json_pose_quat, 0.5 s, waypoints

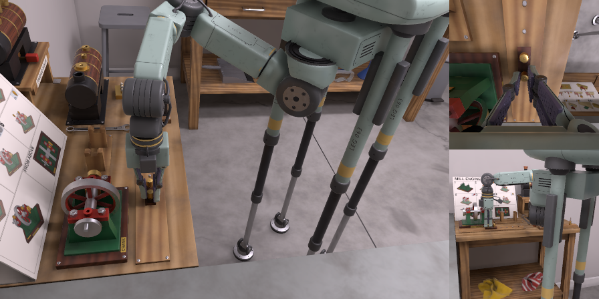R 647 -66 39, 0 0 -100, -84 54 0, 14. Base. Camera 955 425 666, -56 -51 -65, -73 68 9
{"arm": {"position": [0.647, -0.066, 0.039], "rotation": [0.001, -0.477, 0.879, 0.000], "gripper": 0.014}, "base": [0.000, 0.000, 0.000]}

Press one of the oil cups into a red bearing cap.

{"arm": {"position": [0.700, -0.058, 0.173], "gripper": 0.000}}
